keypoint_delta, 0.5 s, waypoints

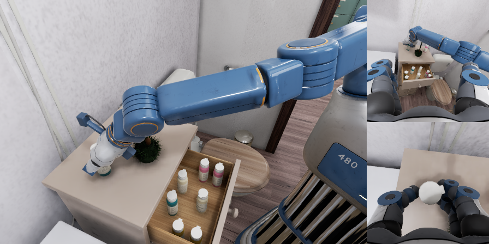R -197 406 342, -59 78 20, 32 0 95, 27, tips 0 -25 116, 15 24 117, -15 24 117. L 242 169 103, -69 21 70, 59 -40 70, 115, tips 0 72 116, 15 -71 117, -15 -71 117. Camera 1466, 1 65 76, 100 -1 0

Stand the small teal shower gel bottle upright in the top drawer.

R513460476505501513495501485t500504498i500496498m500496498 L501500501
